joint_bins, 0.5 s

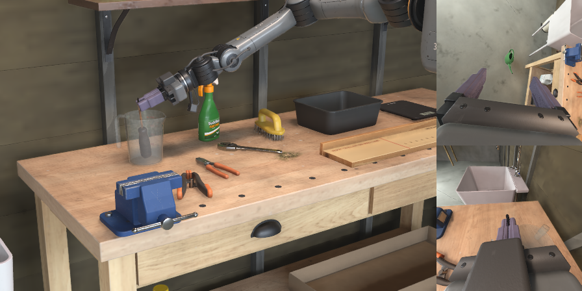R joints 52 84 -81 79 6 -5 79, 599 -675 192, 90 -16 -40, -8 -97 23, 5. L joints 27 102 -5 140 -65 3 -32, 410 349 364, 56 -15 -81, 3 -98 20, 94. Torso joints 518. Base. Camera 1374 958 653, -51 -80 -31, -84 54 0

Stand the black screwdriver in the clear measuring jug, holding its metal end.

124 124 127 123 133 129 131 71 129 128 127 128 128 128 128 255 128 128 128 128
